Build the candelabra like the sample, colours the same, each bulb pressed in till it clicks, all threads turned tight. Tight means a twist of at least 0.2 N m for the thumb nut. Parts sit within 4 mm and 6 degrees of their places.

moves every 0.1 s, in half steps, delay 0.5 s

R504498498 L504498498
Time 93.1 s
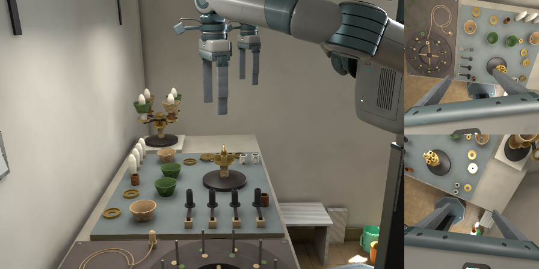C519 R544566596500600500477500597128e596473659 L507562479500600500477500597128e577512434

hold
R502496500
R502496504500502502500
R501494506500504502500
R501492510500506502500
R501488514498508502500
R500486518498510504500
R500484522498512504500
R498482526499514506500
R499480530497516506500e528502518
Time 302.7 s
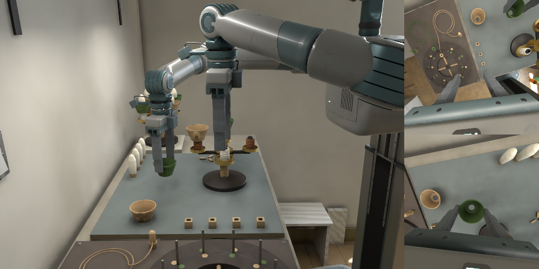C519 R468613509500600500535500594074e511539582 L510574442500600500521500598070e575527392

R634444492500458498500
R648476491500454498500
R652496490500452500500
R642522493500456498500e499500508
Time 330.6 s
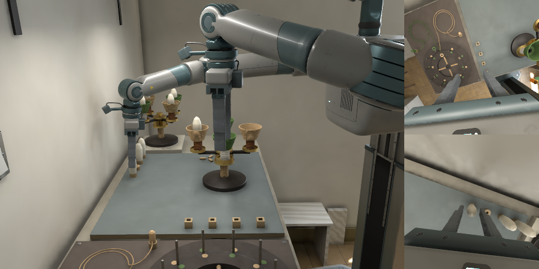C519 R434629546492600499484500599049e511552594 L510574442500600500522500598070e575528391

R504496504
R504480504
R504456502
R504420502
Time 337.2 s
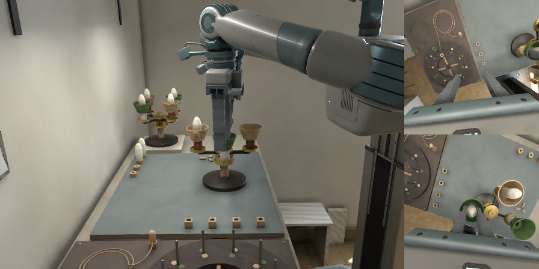C519 R514592505492600498484501599027e513521592 L510574442500600500522500598070e575528392

hold
hold
R502496502
R502474502
R502444504
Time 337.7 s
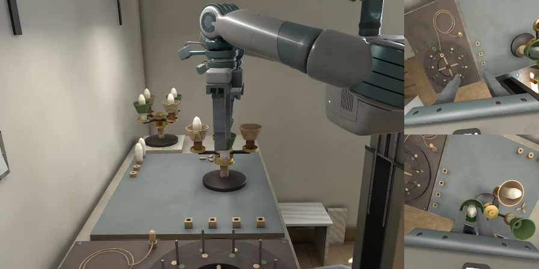C519 R514592506492600498484501599029e513521592 L510574442500600500522500598070e575527392

R499408508
R489384515500502500503
R469388533
R445412553500506500500
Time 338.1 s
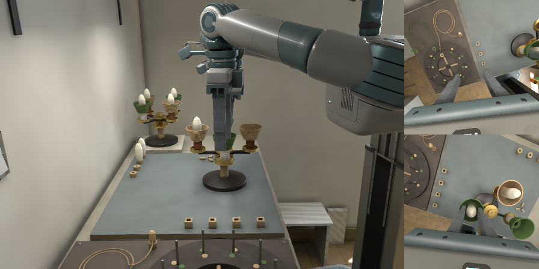C519 R514591506492600499484500599036e513520591 L510574442500600500521500598070e575528392

R422456573500508500500
R408496589500510500500
R398528596500510500500e495532575
R396544598500510500500e494540573
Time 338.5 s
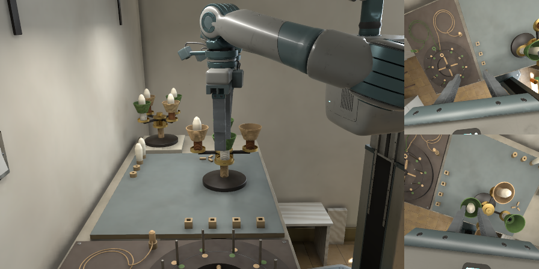C519 R513578507492600499485500599039e516512593 L510574442500600500521500598070e575527392

R396552596500510502500e496542569
R398554596500510502500
R398554598500510502500
R398556598500510502500
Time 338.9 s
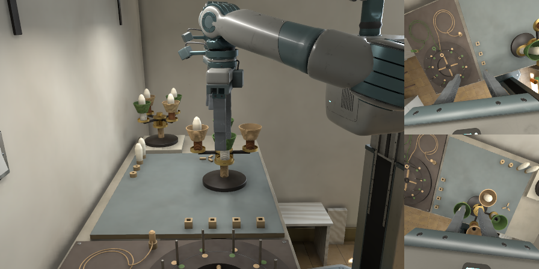C519 R501571517492600499489500599039e516513604 L510574442500600500521500598070e575528392

R396556598500510502500
R396556598500510502500
R396554596500510502500
R396554596500510502500
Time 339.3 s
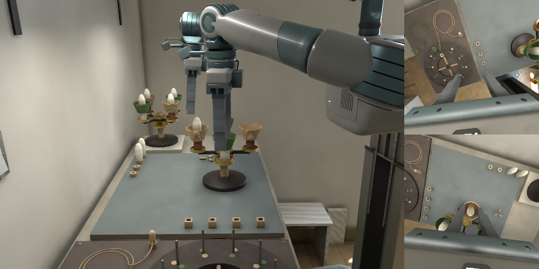C519 R486578530492600499493500600039e516517612 L510574442500600500521500598070e575528392

R396554596500510502500
R398556598500510500500
R398560596500510502500
R402566591500510502500
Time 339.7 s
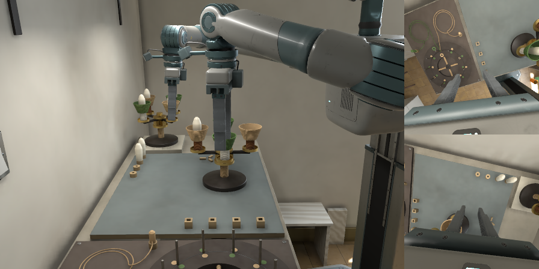C519 R470587545492600499499500600039e515525621 L510574442500600500521500598070e575528391

R413574580502508502500
R428580569502508502500
R450574547
R470560529
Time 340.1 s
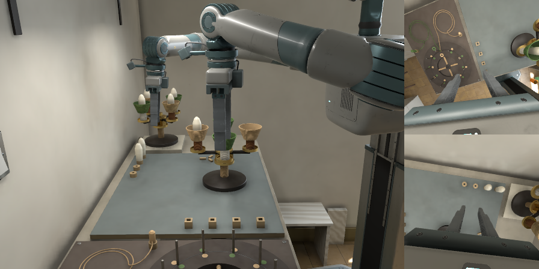C519 R453595559492600500504501600039e515531624 L510574442500600500521500598070e575528391

R489538511
hold
hold
R502500502
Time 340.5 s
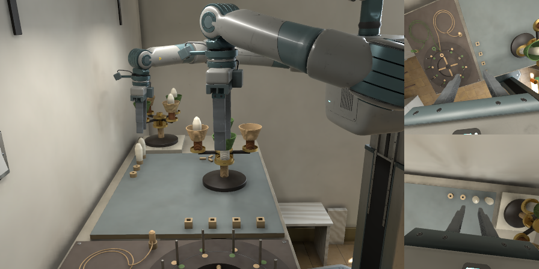C519 R437609574493600501509500600039e514540621 L510574442500600500521500598070e575527391

hold
hold
R502520500
R502540500
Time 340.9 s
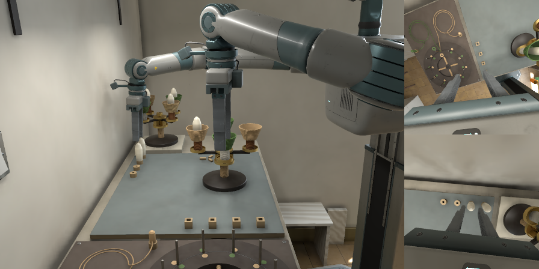C519 R435615576492600501510500599039e513543620 L510574442500600500521500598070e575527391

R502562500
R502570500
R502562502
R504546502
R504526502
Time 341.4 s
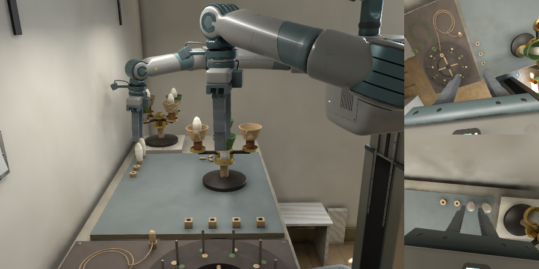C519 R435616576492600501510500599039e513544620 L510574442500600500521500598070e575527391

hold
hold
R502498502500500500461
R502498502
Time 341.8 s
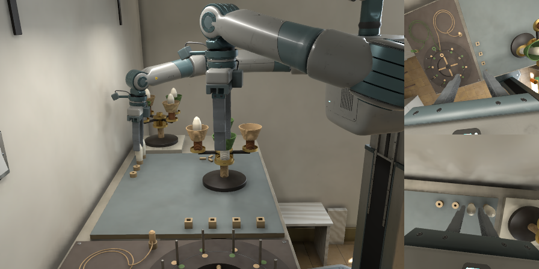C519 R434626576492600501510500599039e513549619 L510574442500600500521500598070e575528391

hold
hold
R502494500
R502480500
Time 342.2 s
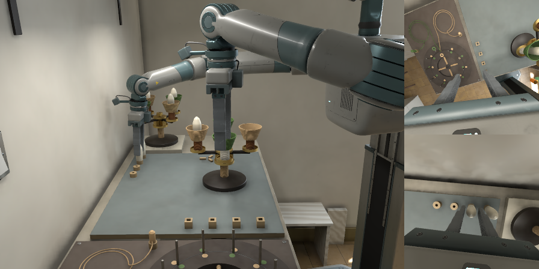C519 R435629576492600501510500599039e513551619 L510574442500600500522500598070e575527391

R504460500
R516446497
R534438493500498500500e504462524
R563430482500494500500e512452541
R590422474500492500500
